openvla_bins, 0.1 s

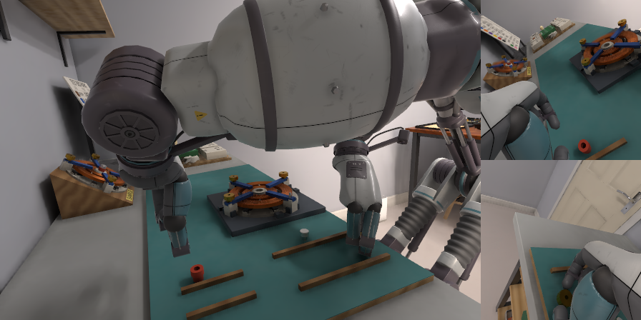R 232 161 510, 10 96 24, -37 26 -89, 17, tips 24 32 133, 25 85 135, 9 54 93. L -99 131 429, 9 97 24, 34 20 -92, 17, tips 24 -32 133, 26 -85 135, 9 -54 93. Base. Camera 313, -9 -97 -25

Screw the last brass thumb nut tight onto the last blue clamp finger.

128 127 128 128 128 128 26 128 128 128 128 128 128 128 128 128 128 128 128 128 128 128 36 128 128 128 128 128 128 128 128 128 128 128 128
